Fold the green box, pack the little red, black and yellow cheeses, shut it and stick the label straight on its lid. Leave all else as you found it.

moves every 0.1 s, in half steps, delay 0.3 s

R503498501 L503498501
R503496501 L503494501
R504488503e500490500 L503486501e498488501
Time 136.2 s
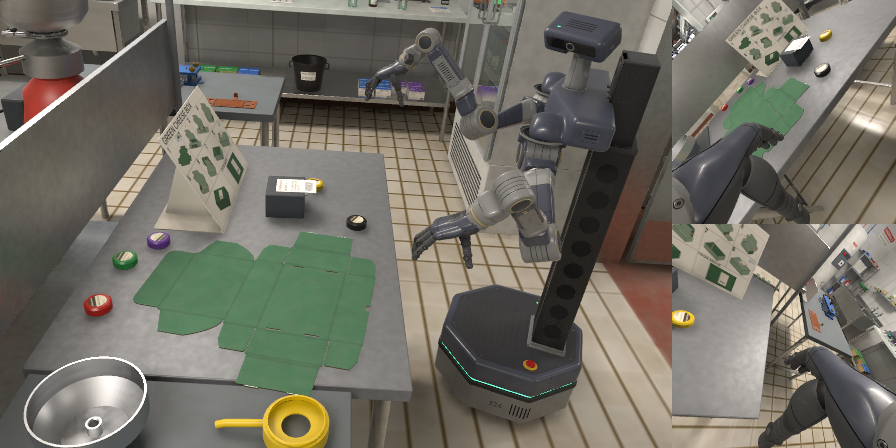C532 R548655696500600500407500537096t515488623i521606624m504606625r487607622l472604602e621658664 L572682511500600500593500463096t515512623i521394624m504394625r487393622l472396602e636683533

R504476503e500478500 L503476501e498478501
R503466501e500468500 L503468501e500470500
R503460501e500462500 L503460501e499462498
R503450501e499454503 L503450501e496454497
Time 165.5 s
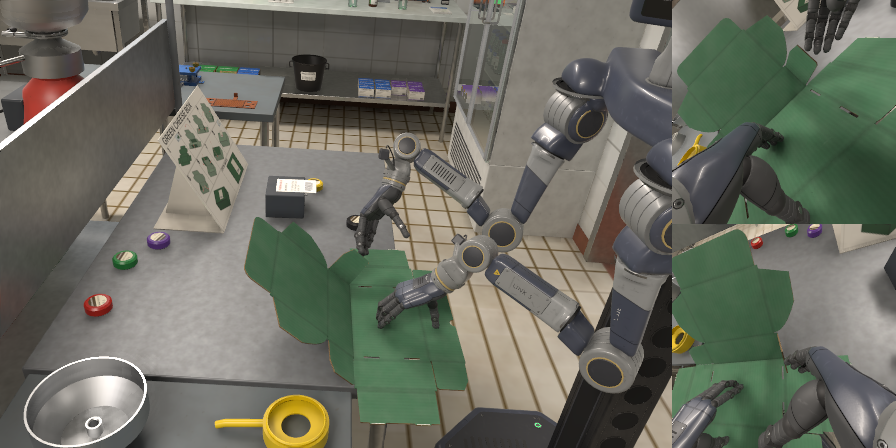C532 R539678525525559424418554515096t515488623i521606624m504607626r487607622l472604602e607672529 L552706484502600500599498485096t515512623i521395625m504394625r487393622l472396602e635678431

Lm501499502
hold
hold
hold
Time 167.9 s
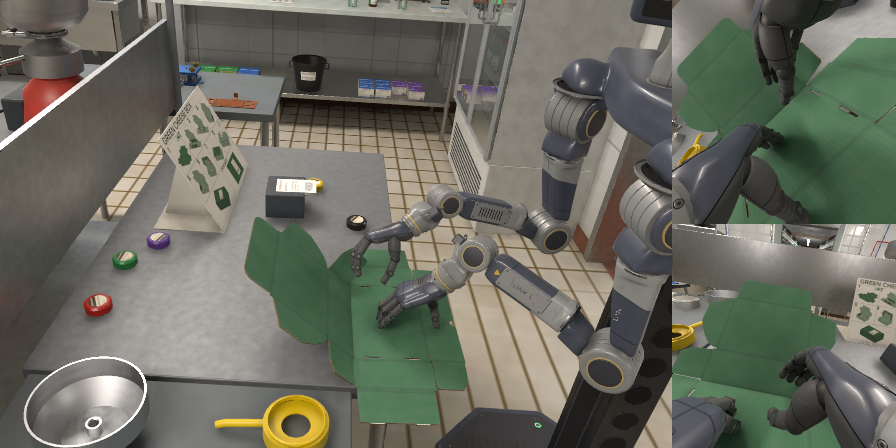C532 R531694502475584452403479514041t516520624i521574625m504577625r488579622l472580609e642678541 L553706483502600500599498485096t515512623i521395625m505392626r487393622l472396602e635678432

R504536500 L540478491507496532500
R504528500 L538482492506496535500
R502526499 L537484493506496535500
Rt497497500 L534486492506496535500
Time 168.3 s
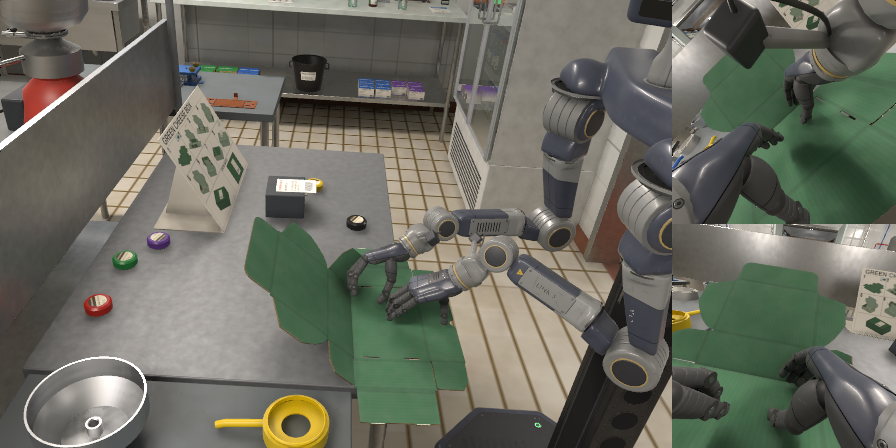C532 R530705502474584452403478514045t516517624i521578625m504577626r488579622l472580609e644678543 L559700482484599504598516488096t515512623i521395625m504393625r487393622l472396602e653676432

L531486491505494533500
Rt494495501 L531486491505494533500
Rt494495501 L532488493504496531500e564450493
Rt493494501 L533492495505498529500e531470460
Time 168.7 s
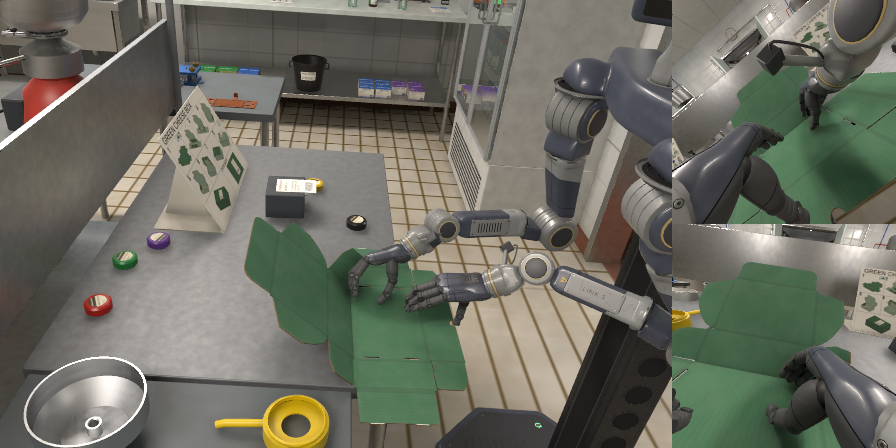C532 R531705502475584451403479514044t519519624i521578625m504577626r488579622l472580609e644678543 L566696481459591507590542493096t515512623i521395625m504393625r487393622l472396602e676665432

L530490494506498530500
Rt492493501 L528488493506496535500
Rt491492501 L525500496505496533500
L523522502505496529500
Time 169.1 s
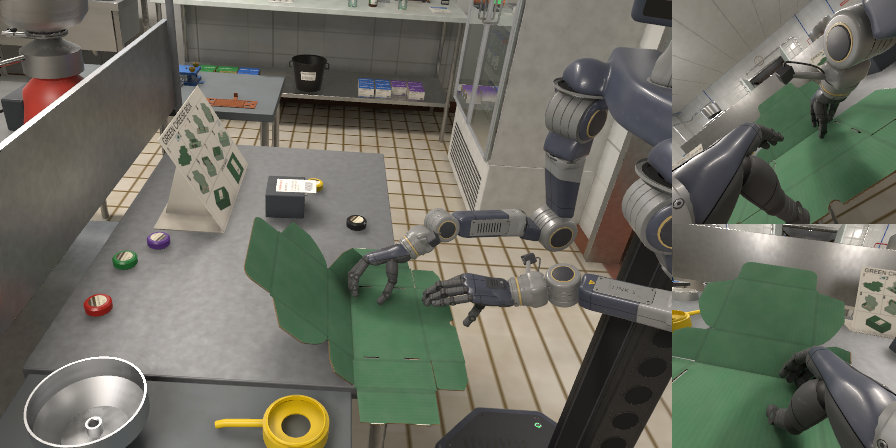C532 R531705502475584451403479514044t518519624i521578625m504577626r488579622l472580609e644678543 L572693480441580508580559496096t515512623i521395625m504393625r487393622l472396602e684658428

L511546508504498518500
Rt491491500 L490564512e467528510
L468562507e469530522
L452548502e466528521
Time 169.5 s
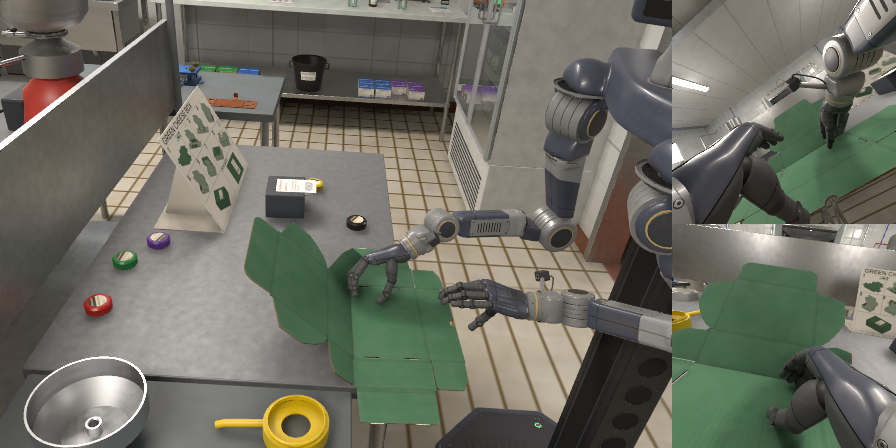C532 R531705502475584451403479514044t517518624i521578625m504577626r488579622l472580609e644678543 L578695480424564510564577500096t515512623i521395625m504393625r487393622l472396602e679660414

Rt490491500 L459528498e476518514
Rt490490500
L497502499
Rt490490500
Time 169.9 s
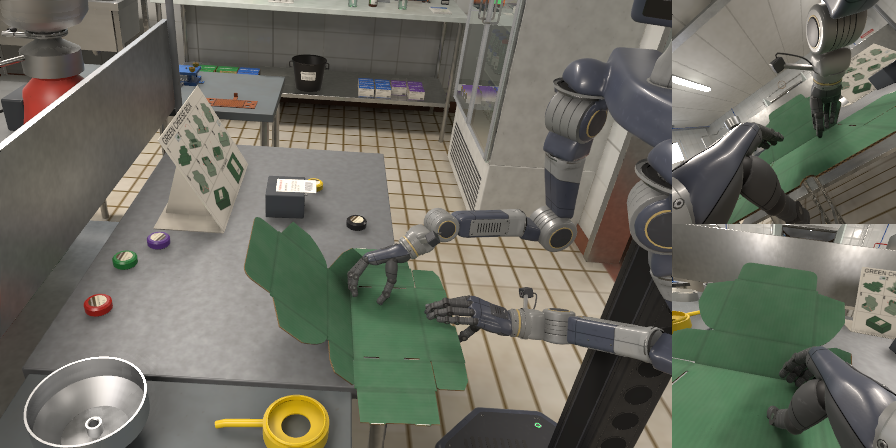C532 R530705502475583451403479514045t516517624i521578625m504577626r488579622l472580609e644678543 L570707481423563510563577501096t515512623i521395625m504393625r487393622l472396602e670667418

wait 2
Rt489489499 L497502499
L496502500
L496502500
hold
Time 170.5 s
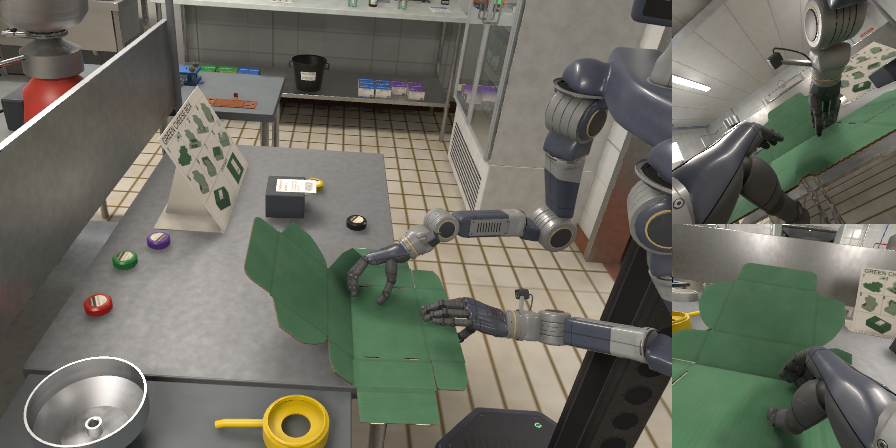C532 R530705502474583451403479514045t516517624i521578625m504577626r488579622l472580609e644678543 L570707481423563510564577501096t515512623i521395625m504393625r487393622l472396602e670667418

Rt489489500
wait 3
Rt489488499
hold
hold
L488486499502500499500
L479472497504500498500
L480462496504500496500
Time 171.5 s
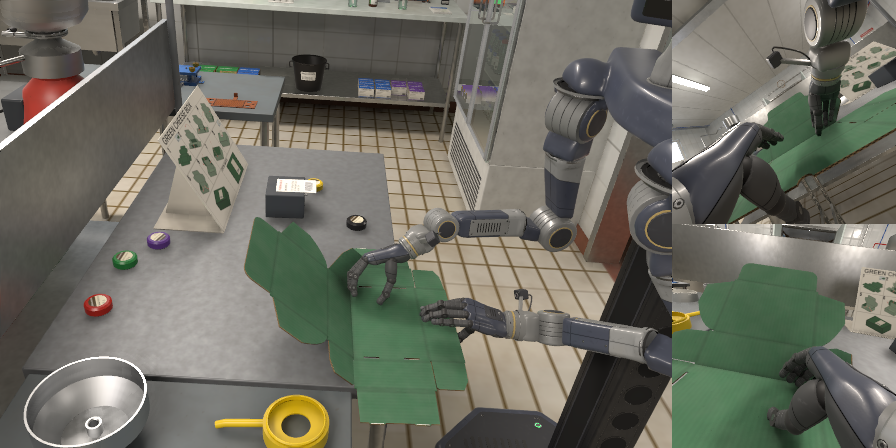C532 R530705502474583451403479514046t515516624i521578625m504577626r488579622l472580609e644678543 L569707481423563510564577501096t515512623i521395625m504393625r487393622l472396602e669667418

L482454496506500490500
Rt488488499 L470450495508500480500
L463452494508500471500t500496501
L462460496509502473500t500495502e530490570
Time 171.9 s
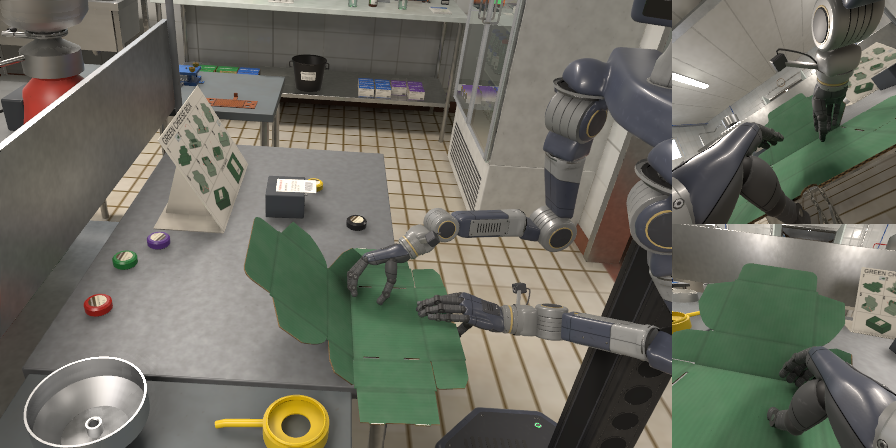C532 R530705502474583451403479514046t515517624i521578625m504577626r488579622l472580609e644678543 L567702481425565511565576502096t515515622i521395625m504393625r487393622l472396602e671666418

L462466496507502479500e514498564
Rt488487499 L464470496506502481500
L459478494508504480500t500493502
L453486496508504476500
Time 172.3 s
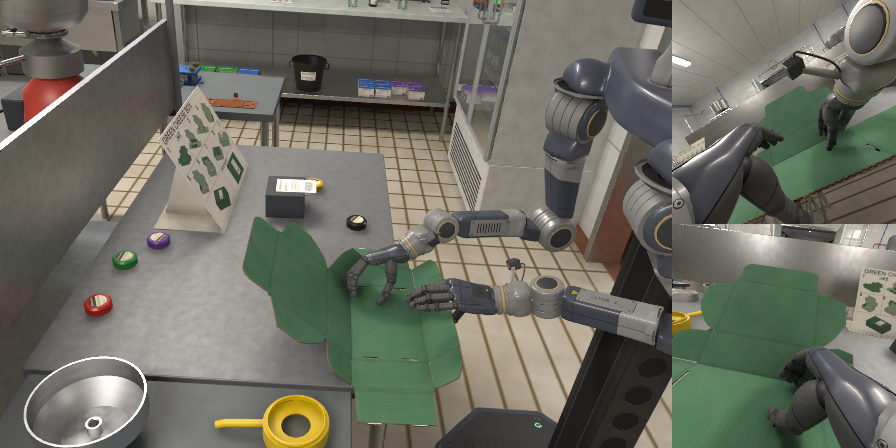C532 R530705501474583451403478515045t515517624i521578625m504577626r488579622l472580609e644678543 L560693480439578517579561506096t515515622i521395625m504393625r487393622l472396602e677664431

L448492499506506472500t499493502
L441502503504508471500
L433512504503508470500
L432524503501508470500t499492502
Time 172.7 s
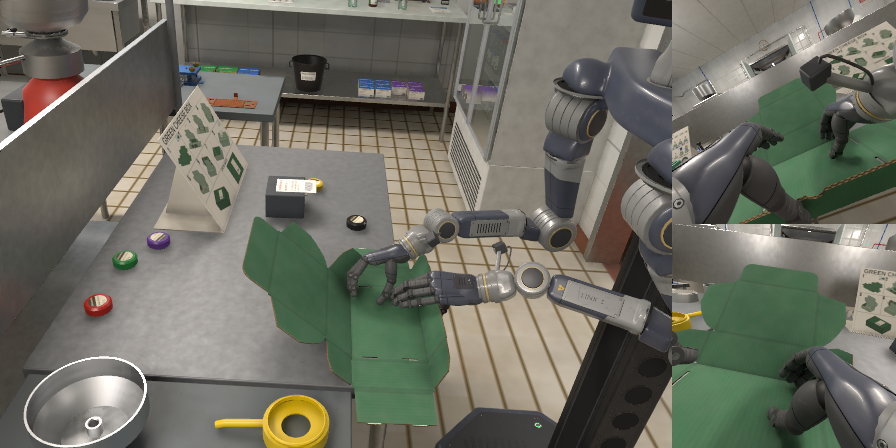C532 R530705501474583451403478515045t515517624i521578625m504577626r488579622l472580609e644678543 L554690479451584522587549507096t516513623i521395625m504393625r487393622l472396602e669669431

L450524503498506479500t499491502
L498502501496502496500t500490502
Rt488487499 L535484503491500504500
L534494505485504492500
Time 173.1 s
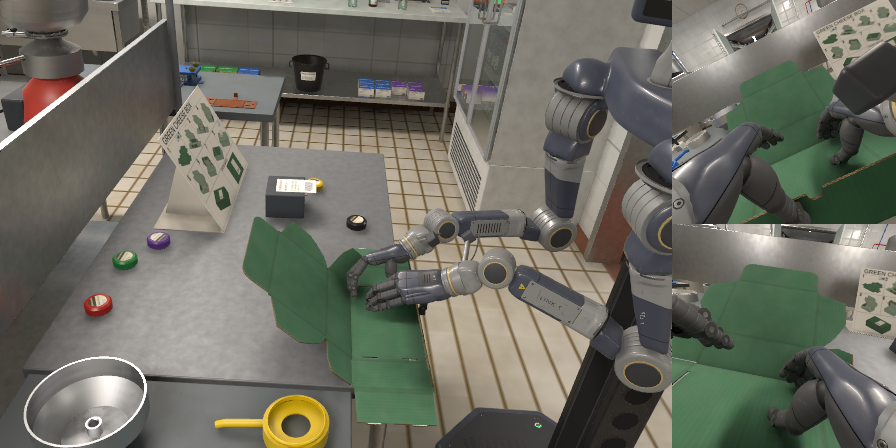C532 R530705501474583451403478515046t515517624i521578625m504577626r488579622l472580609e644678543 L542692480472592526596528503096t515515622i521395625m504393625r487393622l472396602e647677432

L516510510480508479500t499497500
L506516513477508471500t499499500
L506520513477508471500
L510526511477510471500t500498501
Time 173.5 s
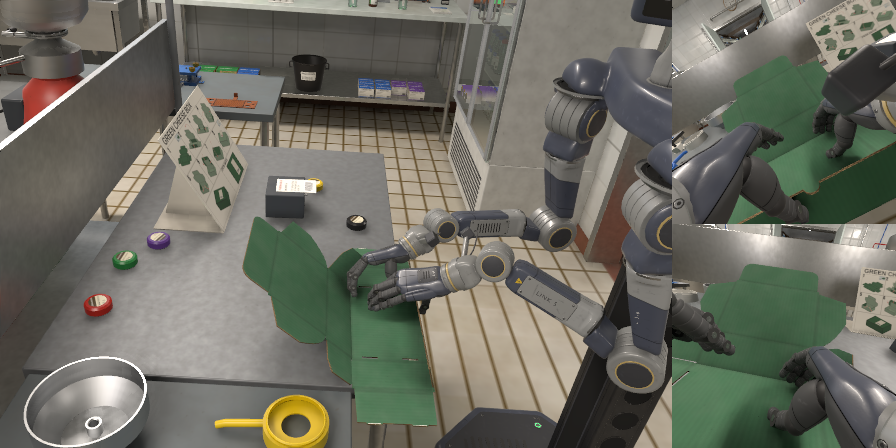C532 R530705501474583451403478515046t515517624i521578625m504577626r488579622l472580609e643678543 L545692481477595520597523499096t515509623i521395625m504393625r487393622l472396602e645677431

L516532510481508476500t501497501
L522540504491504487500
L528546502
L524540499t501499500
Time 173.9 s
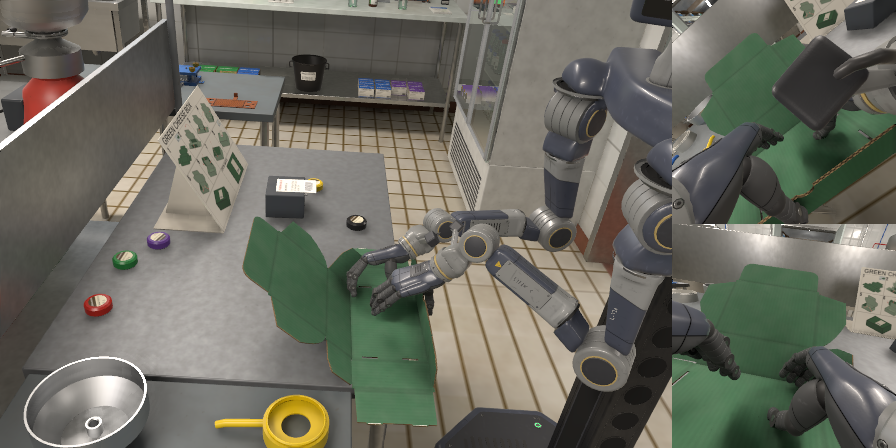C532 R530705501474583451403479515046t515516624i521578625m504577626r488579622l472580609e644678543 L548697483499600505599501490096t514509623i521395625m504393625r487393622l472396602e630678433

R505516502 L518534500
R505488502 L512528501
R509456509500498496500t488487499 L512530501498500496500
R521436525492496488500t495495499 L509530500m501502502
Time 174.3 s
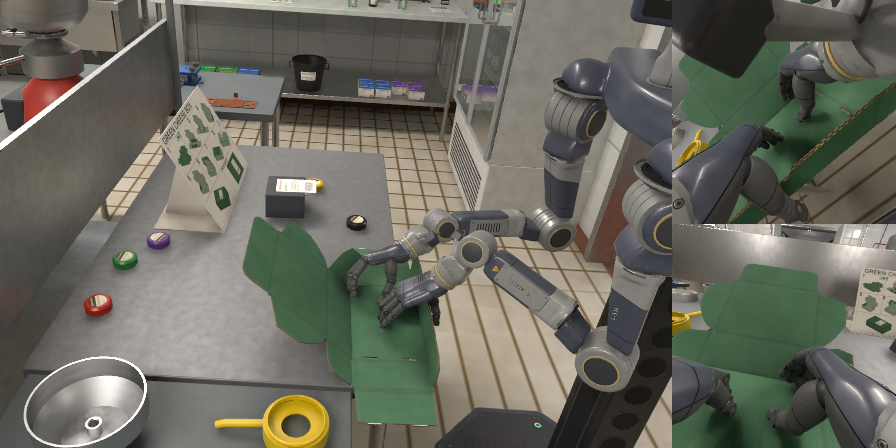C532 R530705501474583451403479515046t515517624i521578625m504577626r488579622l472580609e643678543 L554705483505600501599495488096t515507623i521395625m504393625r487393622l472396602e634678432

R536434540484494481500t508507501 Lm501503502
R546440546479490477500t510510501 Lm502504503
R551446548479488475500t509509501 Lm502505503
R556450550480490474500t505505500 Li501498499m502506503
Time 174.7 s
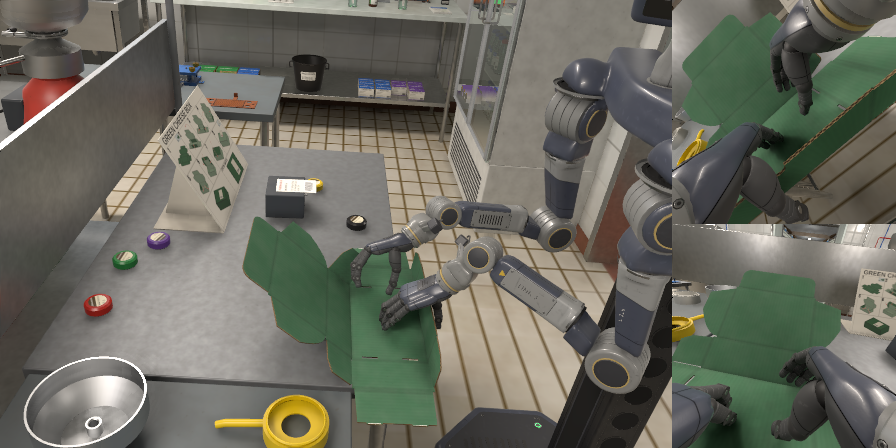C532 R533696504479584449402484514058t504505623i521578625m504577626r488579622l472580609e643678542 L555707483501600501599499488096t516507623i521395625m503391623r487393622l472396602e638678431

R564460551482492478500 Lm502506504
R578478548 Li500499500m502507504
R589494545t500501500
R594500545499498498500e594478531 Lm503507503
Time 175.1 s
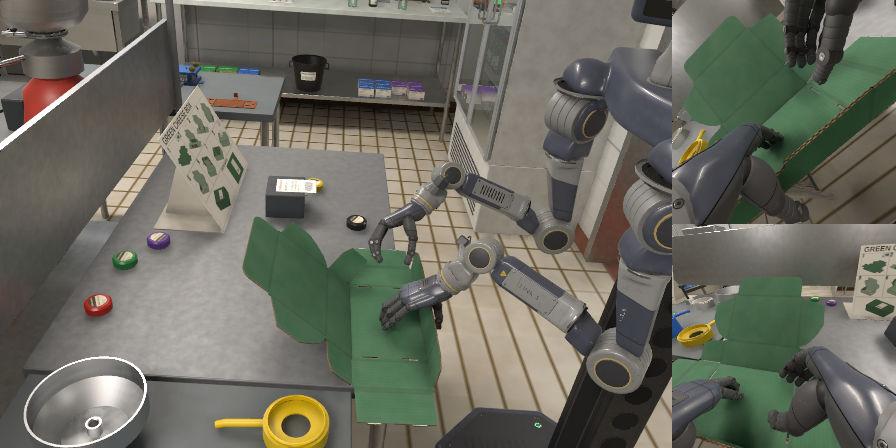C532 R547683516499576435400505507048t514515624i521578625m504577626r488579622l472580609e643678539 L555707483500600501599500488096t516508623i521396625m503391624r487393622l472396602e638678431

R591506539
R586524529 Lm503508503
R573544517 Lm503509503
R547566505
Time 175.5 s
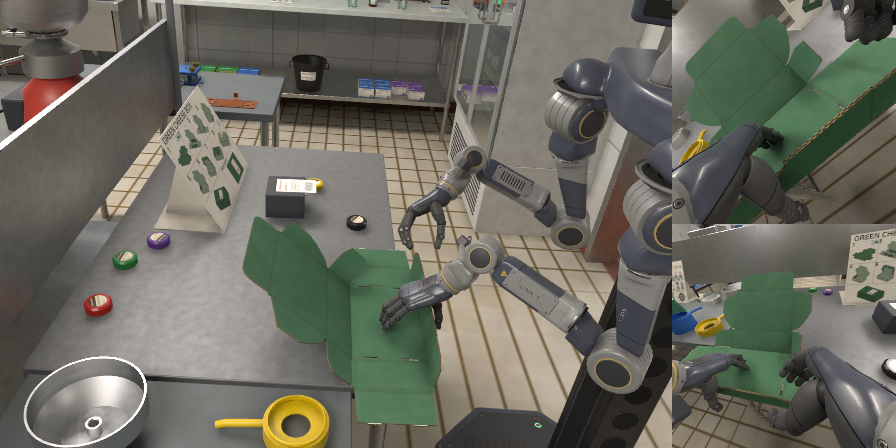C532 R567681526502574433401508506047t515516624i521578625m504577626r488579622l472580609e664673546 L555707483499600501599501489096t516507623i521395624m503391625r487393622l472396602e638678431

R521572498 Lm503510503
R505544497
Lm503511503
hold
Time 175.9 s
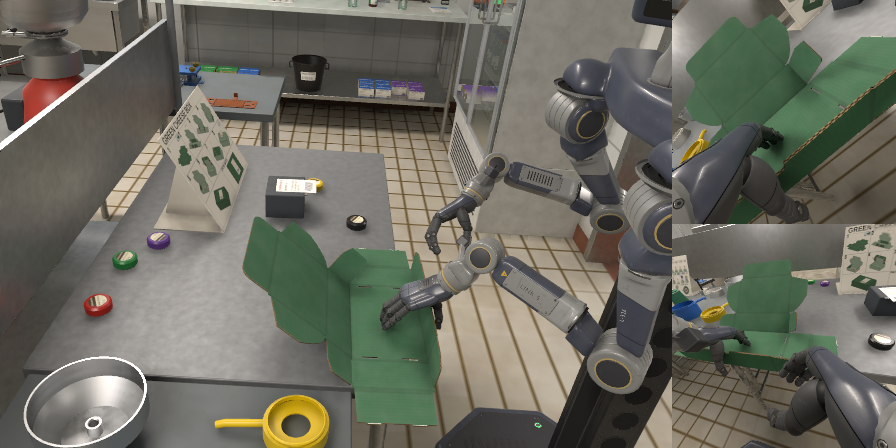C532 R581692529503574433401509505047t515516624i521578625m504577626r488579622l472580609e681663547 L555707483499600501599501489096t516507623i521395624m504391625r487393622l472396602e638678431

Lm503511503
hold
Lm503512503
R496500500
hold
R496502500 Lm503513503
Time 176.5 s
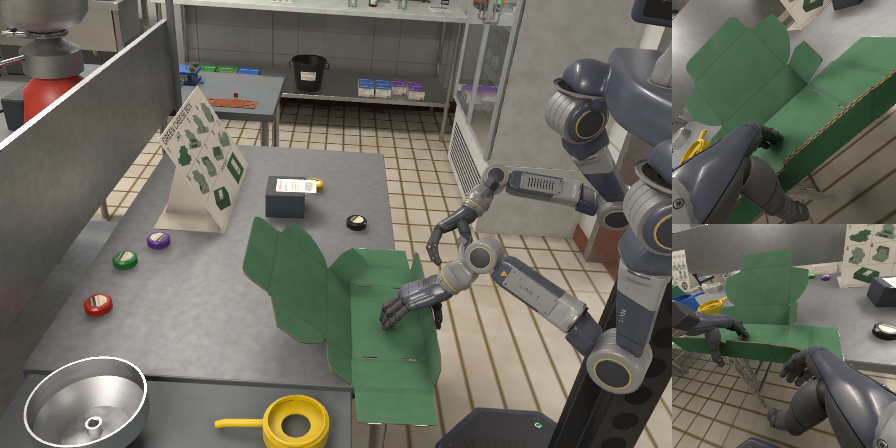C532 R582695528503574433401509505047t515516624i521578625m504577626r488579622l472580609e681663547 L554707483499600500599501489096t516507623i521395624m504392625r487393622l472396602e638678431

hold
hold
Lm503513503
Lm503514503
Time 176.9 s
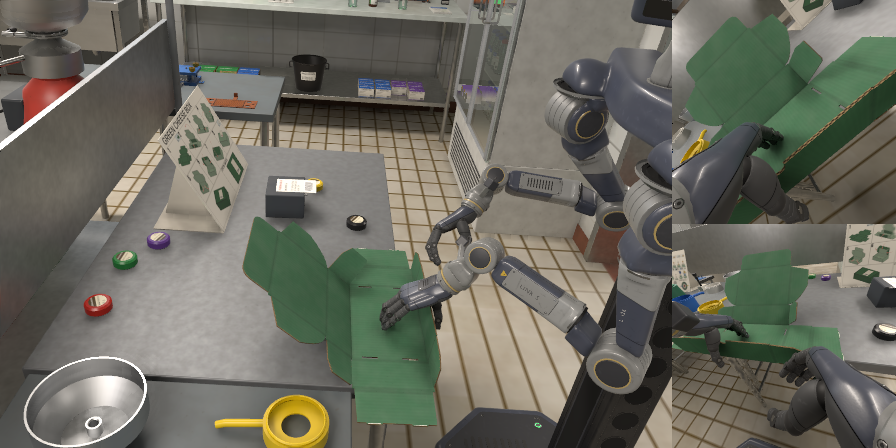C532 R581696528503574433401509505047t515516624i521578625m504577626r488579622l472580609e681663547 L554707483499600500599501489096t516507623i521395624m504392625r487393622l472396602e638678431

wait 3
Lm502514503
R496500500t500497500i500503500m500504500r500503500l500503500 Lm502515503
R477504498t500488500i500512500m500512500r500511500l500510499
R456508497503500501500t500480500i500517500m500519500r500517500l500515497
R445506498504496503500t501479500i500521500m500523500r500521500l500518494
R444502499504494503500t500483499i500515500m500515500
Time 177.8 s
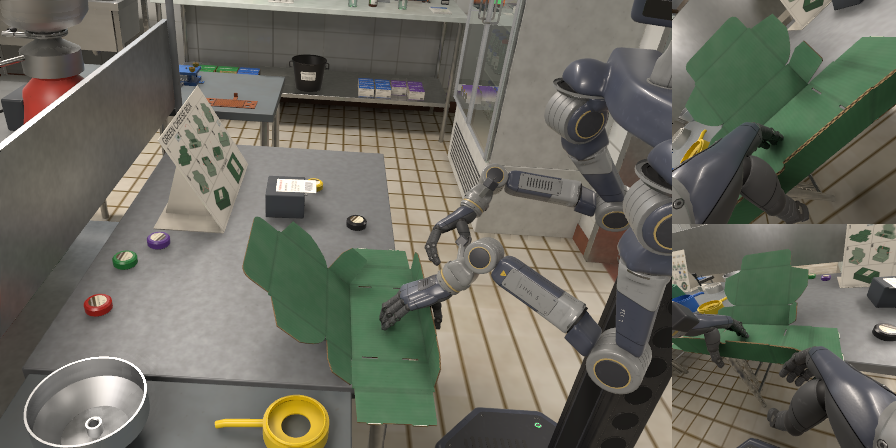C532 R581696528503574433401509505050t515515624i521579625m504579626r488580622l472582609e681663547 L554707483499600500599501489096t516507623i521395624m504392625r487393622l472396602e638678431

R445500487504492504500t500490498m500514498r500509499 Lm503515503
R451500473504492504500i500508498m500507499r500506499l500503498 Lt499502501
R464502460505492506500i500508497m500503499l500502499 Lt499504500
R479502453506492508500i501508497m500499500l500501500 Lm502515503
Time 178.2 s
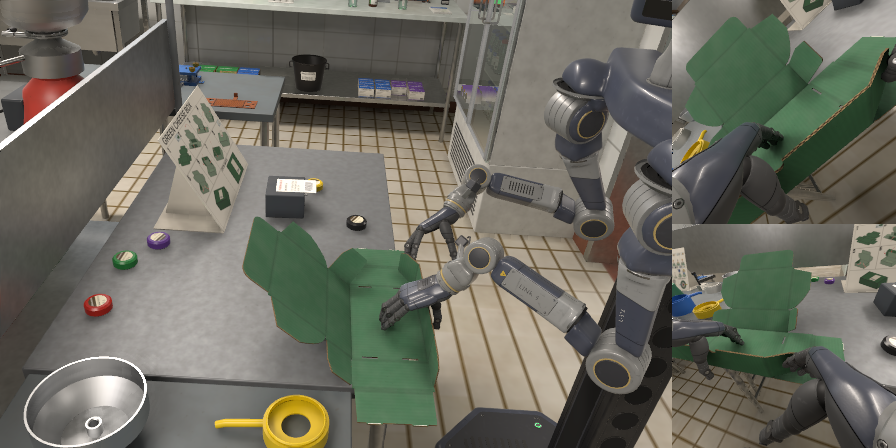C532 R568697527504576435400506501096t515490624i521600626m504604626r487603622l472601604e666672546 L554707483499600500599501489096t516507623i521395624m504393625r487393622l472396602e638678431

R496504448505490511500i501506498 Lt500503499
R510506448504490513500l500501500 Lt500502499
R525508452504492513500
R534508461504492513500i501499500
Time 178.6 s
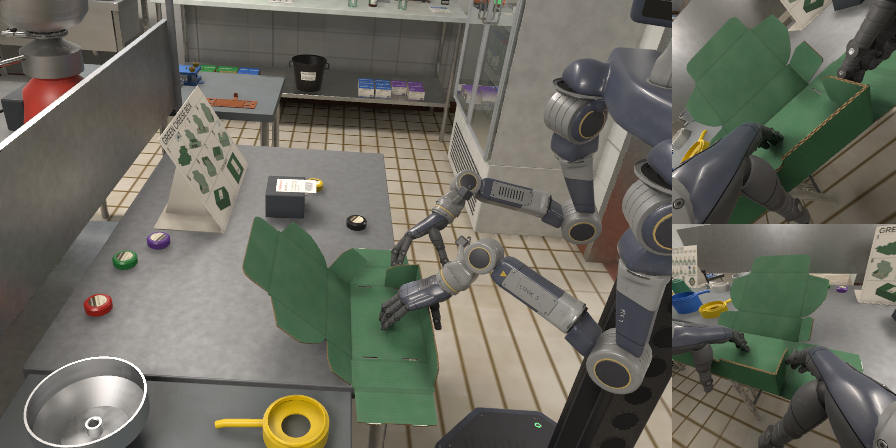C532 R563697519504578438400502495096t515488623i520607623m504607625r487607621l472604603e662674546 L554707483499600500599501489096t515511623i521395624m504394625r487393622l472396602e638678431

R524504477i501497501
R506500495i501497501 Lm502515504
R479496526496504493500i501497501 Lt500499500
R459492556494510483500i501497501
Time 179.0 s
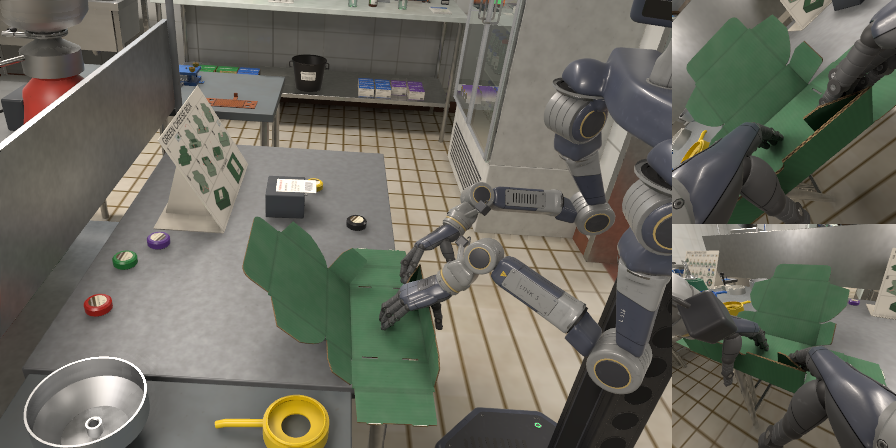C532 R568698509500581441401492489096t515488623i521609623m504606625r487607621l472603603e670669552 L554707483499600500599501489096t515514622i521395624m504393625r487393622l472396602e638678431

R464490576493512481500i500497501 Lt500498500
R484490584494510487500 Lt500498501
R487490585488506504500 Lt500496501
R479494580481502516500i499500500 Lt500496501
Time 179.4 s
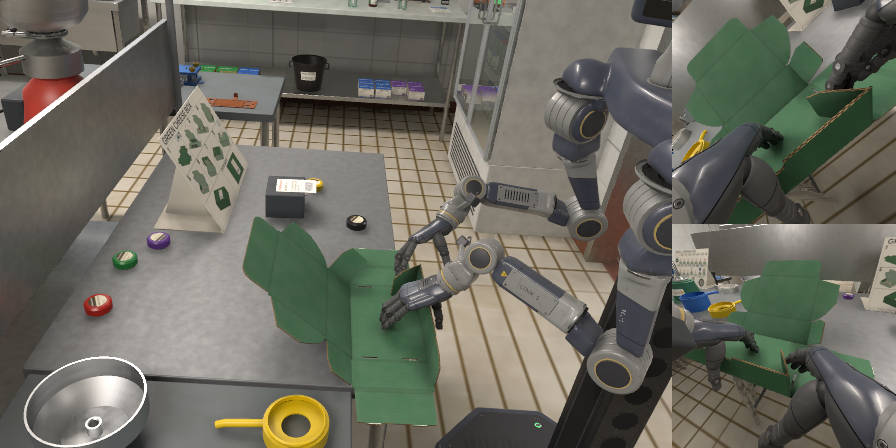C532 R563697520504578438400501495096t515488623i522606624m504606625r487607621l472603603e662674547 L554707483498600500599502489096t515512622i521395624m504394626r487393622l472396602e638678431

R473496576480500523500 Lt500496501
R470498573479500526500 Lm502515502
R470498573479500526500 Lt500499500
R471498572479500526500
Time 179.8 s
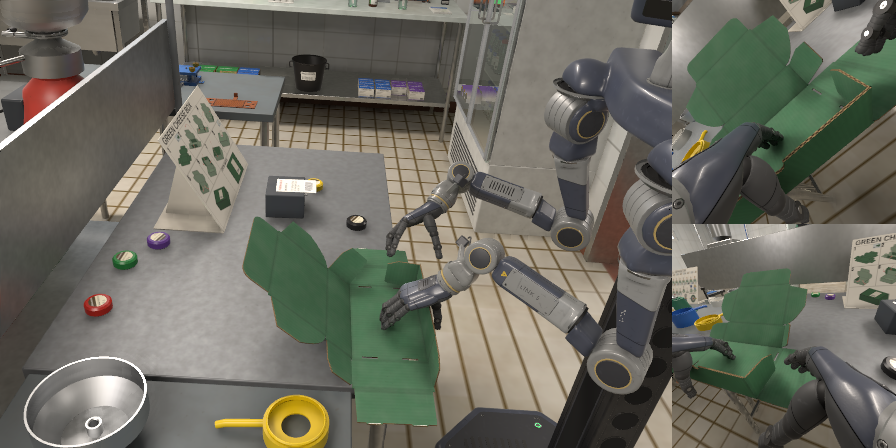C532 R558695537495570429400491498096t515488623i521605624m504606625r487607621l472603603e653677540 L554706483498600500599502489096t515509623i521395624m504394626r487393622l472396602e638678431

R474500564482500527500
R478504558487500529500
R483508547496500531500e422488505
R489514532501502533500
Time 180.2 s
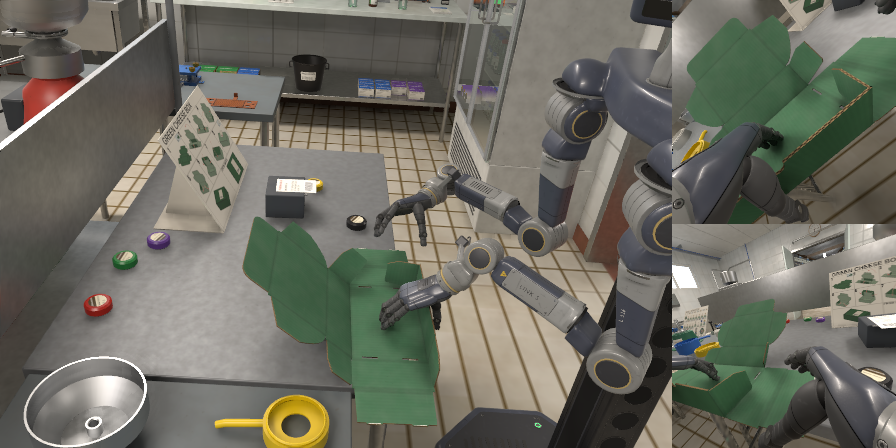C532 R552694551484557419404473501096t515488623i521605624m504606625r487607621l472603603e636678535 L554707483498600501599502489096t515508623i521395624m504394625r487393622l472396602e638678431

R492520524503502532500
R493524521504502531500 Lm503513503
R489540510504502530500
R487556497504500525500
